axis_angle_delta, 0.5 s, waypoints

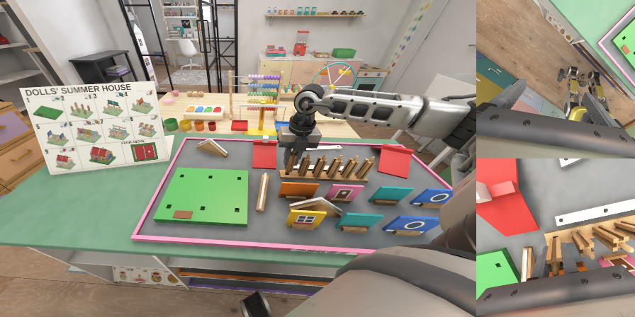R 396 -361 80, 0 0 -100, -46 -89 0, 21. L 243 322 318, 0 0 -100, 0 -100 0, 110. Base. Head -25 42. Camera 116 -35 444, 67 -32 -67, -42 -91 0

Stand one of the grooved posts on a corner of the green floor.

right position: 0.0 0.0 4.1; rotation: -0.57 0.82 -0.05 0.1; gripper: 0.0
base: 0.0 0.0 0.0
